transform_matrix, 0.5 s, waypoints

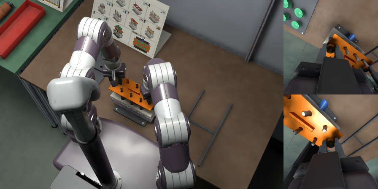R 370 83 183, 0 0 -100, 79 -61 0, 27. L 369 271 182, 1 0 -100, 43 -90 0, 29. Base. Camera -228 -276 1573, 38 26 -89, 52 -85 -3
right matrix: 0.607 0.795 0.003 0.370 0.795 -0.607 -0.004 0.083 -0.001 0.004 -1.000 0.183; gripper: 0.027
left matrix: 0.904 0.429 0.005 0.369 0.429 -0.904 -0.002 0.271 0.004 0.004 -1.000 0.182; gripper: 0.029
base: 0.000 0.000 0.000

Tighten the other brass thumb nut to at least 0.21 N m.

right matrix: 0.986 -0.168 0.002 0.370 -0.168 -0.986 0.007 0.084 0.001 -0.007 -1.000 0.182; gripper: 0.000
left matrix: 0.802 -0.597 0.009 0.369 -0.597 -0.802 -0.003 0.271 0.009 -0.003 -1.000 0.182; gripper: 0.000
